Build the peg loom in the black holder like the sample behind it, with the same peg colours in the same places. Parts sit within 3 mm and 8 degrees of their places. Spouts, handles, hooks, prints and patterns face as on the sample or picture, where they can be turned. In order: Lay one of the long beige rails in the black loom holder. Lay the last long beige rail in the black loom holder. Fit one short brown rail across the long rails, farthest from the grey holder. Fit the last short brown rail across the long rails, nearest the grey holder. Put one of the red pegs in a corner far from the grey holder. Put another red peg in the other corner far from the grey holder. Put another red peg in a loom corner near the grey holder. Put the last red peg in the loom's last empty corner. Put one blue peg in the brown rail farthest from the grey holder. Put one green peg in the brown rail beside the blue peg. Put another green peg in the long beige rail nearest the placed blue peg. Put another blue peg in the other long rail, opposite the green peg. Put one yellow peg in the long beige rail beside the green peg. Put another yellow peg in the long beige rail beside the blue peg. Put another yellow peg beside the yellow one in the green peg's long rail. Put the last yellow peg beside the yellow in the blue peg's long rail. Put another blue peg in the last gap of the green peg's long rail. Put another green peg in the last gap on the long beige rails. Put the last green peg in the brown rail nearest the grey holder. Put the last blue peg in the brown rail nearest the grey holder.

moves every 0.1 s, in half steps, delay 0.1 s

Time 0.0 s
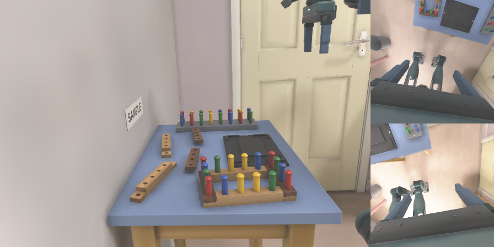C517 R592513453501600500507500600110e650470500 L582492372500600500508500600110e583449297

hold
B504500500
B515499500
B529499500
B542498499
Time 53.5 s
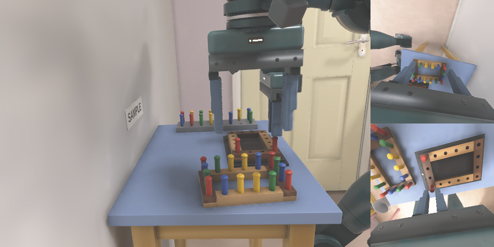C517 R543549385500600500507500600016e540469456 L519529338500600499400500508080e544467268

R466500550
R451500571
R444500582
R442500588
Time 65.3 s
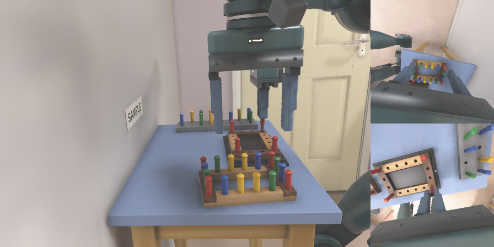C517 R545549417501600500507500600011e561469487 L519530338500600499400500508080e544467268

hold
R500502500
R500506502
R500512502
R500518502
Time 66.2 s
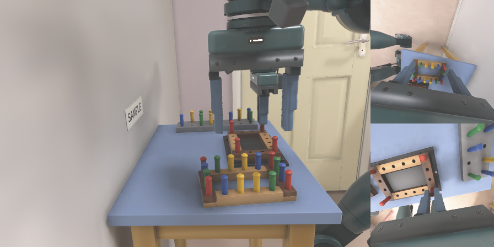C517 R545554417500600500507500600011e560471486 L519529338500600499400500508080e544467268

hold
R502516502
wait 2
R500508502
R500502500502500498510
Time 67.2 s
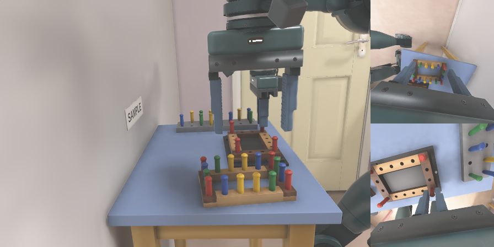C517 R545554417502600501507499600016e559472486 L519530338500600499400500508080e544467268

R498466502
R496472506500500500506
R486484523
R477494542e530494524
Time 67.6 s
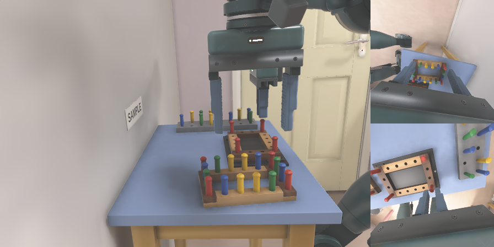C517 R545548418501600500507500600016e561469487 L519529338500600499400500508080e544467268

R463500564e544496535
R452500579
R452500583
R454500577
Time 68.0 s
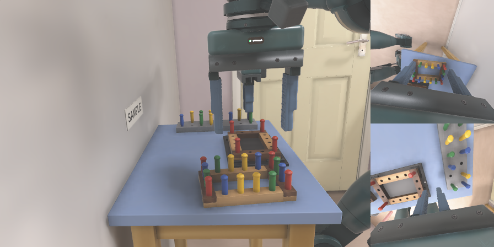C517 R537547431501600500507500600022e570469494 L519530338500600499400500508080e544467268

R466504558
R477508538
R489524519
R498538506
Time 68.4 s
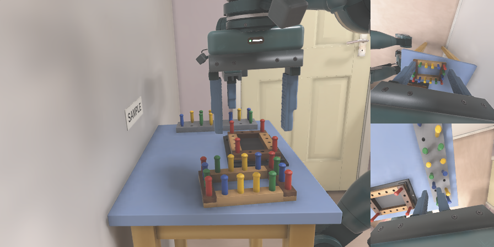C517 R529548444501600500507500600022e576471498 L519530338500600499400500508080e544467268

R500534500
R500522498
R500510498
hold
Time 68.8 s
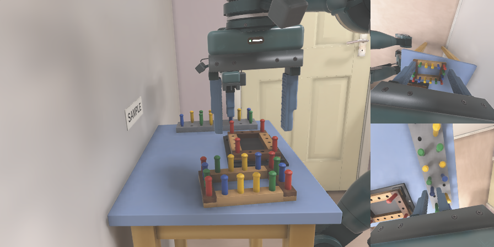C517 R529555445501600500507500600022e575473498 L519529338500600499400500508080e544467268

R500500500
hold
R500500500500500500478
hold
hold
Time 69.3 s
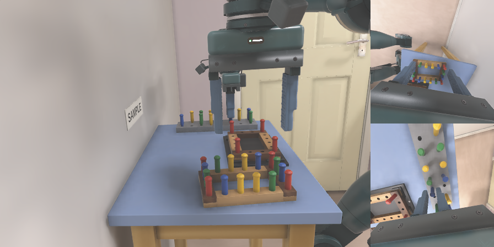C517 R529555445501600500507500600016e575473498 L519530338500600499400500508080e544467268

hold
R500498500
R500484500
R500466498e508480503
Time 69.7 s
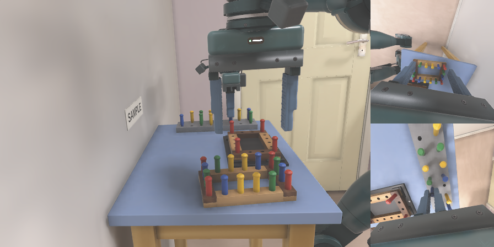C517 R529555445501600500507500600011e575473498 L519530338500600499400500508080e544467268

R501456488
R500454472
R500470444
R500490420
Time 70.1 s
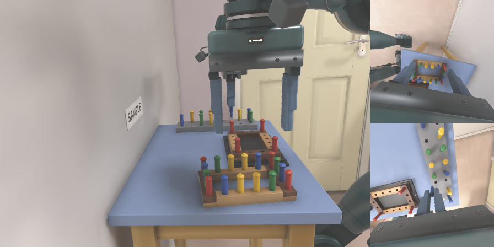C517 R529545440501600500507500600011e575469497 L519529338500600499400500508080e544467268

R501500404
R501502396e424488434
R500500392
R500500392
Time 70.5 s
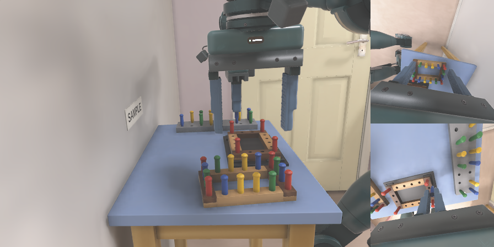C517 R529545416501600501507499600011e556466481 L519529338500600499400500508080e544467268

R502500394
R501500396
R501508406e454502419
R500516422
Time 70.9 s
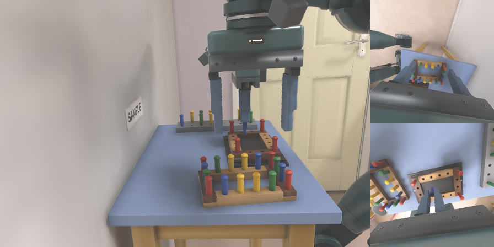C517 R530545395501600501507499600011e546466467 L519530338500600499400500508080e544467268

R500518450
R500518474
R501510490
R500504498
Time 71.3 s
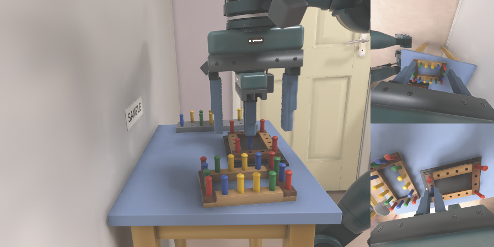C517 R530549385501600501507499600011e540468456 L519530338500600499400500508080e544467268

hold
hold
R500502500
R500506500498500500500
R500514500
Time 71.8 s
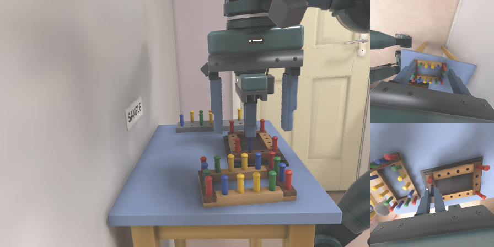C517 R530550385501600500507500600011e540469455 L519530338500600499400500508080e544467268

R500518502
R500518502
R500520502
R500524502
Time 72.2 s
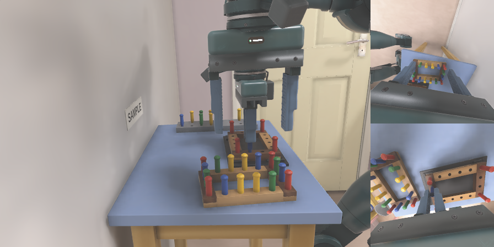C517 R530553385501600499507501600011e540471456 L519529338500600499400500508080e544467268

R502524502
R502516502
R502516502502500500500
hold
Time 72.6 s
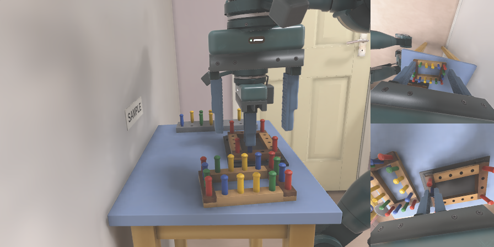C517 R530554385500600499507501600011e540472456 L519529338500600499400500508080e544467268

hold
R500508502
R500502502500500498510
R500500502500500498505
hold
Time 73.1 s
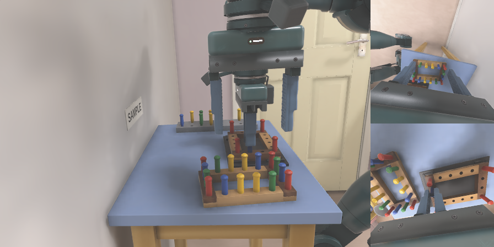C517 R529554385501600500507500600013e540472455 L519530338500600499400500508080e544467268

hold
R500498498
R500484500
R500470500
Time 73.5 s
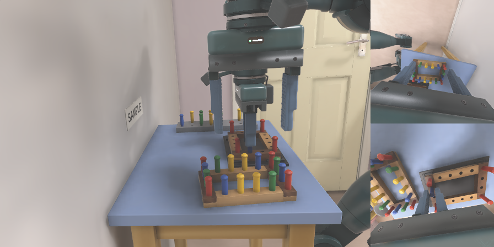C517 R530554385501600500507500600016e540472455 L519529338500600499400500508080e544467268

R500472500
R500482502
R503490512
R508498529500500500506
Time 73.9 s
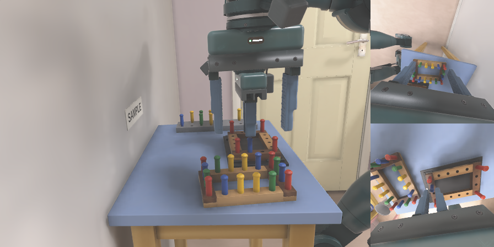C517 R530549386501600500507500600016e540469456 L519530338500600499400500508080e544467268

R514502555e523490548
R519500578
R522498592
R525500600
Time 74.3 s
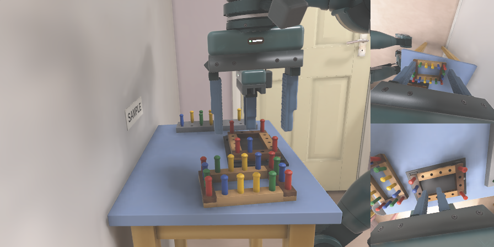C517 R533548400501600500507500600022e545467467 L519530338500600499400500508080e544467268

R525502602
R525500602e577498580
R525500602502500500500
R525500600
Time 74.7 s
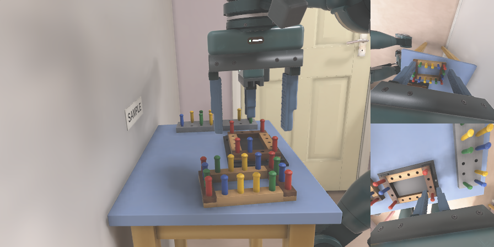C517 R538548422501600499507501600022e561467487 L519529338500600499400500508080e544467268

R523502594
R520500580
R514502555
R506504530
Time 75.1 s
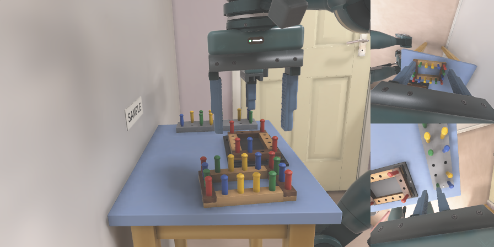C517 R543549441501600499507501600022e581471501 L519529338500600499400500508080e544467268

R501518512
R500530504
R500530500
R500522500
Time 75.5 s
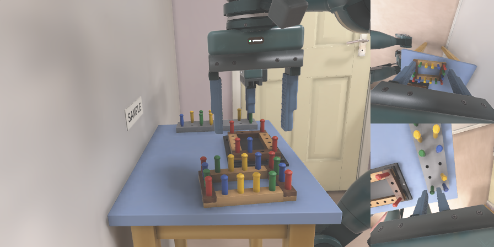C517 R543553444501600500507500600022e584473502 L519530338500600499400500508080e544467268

R500512500
hold
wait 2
R500498500500500500478
hold
